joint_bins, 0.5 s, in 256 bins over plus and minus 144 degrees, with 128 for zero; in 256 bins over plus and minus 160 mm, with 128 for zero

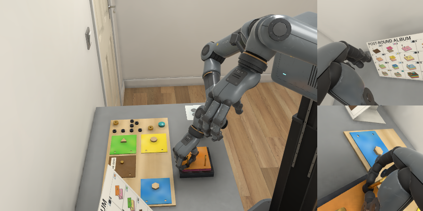R joints 2 56 -50 116 -1 -56 76, 456 -225 891, -1 1 -100, 99 -10 -1, 5, tips 17 30 107, 25 58 109, 6 45 67, -13 42 59. L joints 98 57 -64 86 -102 85 -129, 604 60 1367, 0 0 -100, -100 0 0, 96, tips 17 13 122, 29 -106 123, 6 -107 125, -18 -107 121. Torso joints 818. Base. Camera 1103 477 1858, -49 -66 -58, -79 61 -3

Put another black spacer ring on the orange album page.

128 128 128 128 128 128 128 22 127 124 129 128 132 130 128 128 128 128 128 128 128 128 128 128 128 128 128 255 128 128 128 128 128 128 128 128 128 128 128 128 128 128 128 128
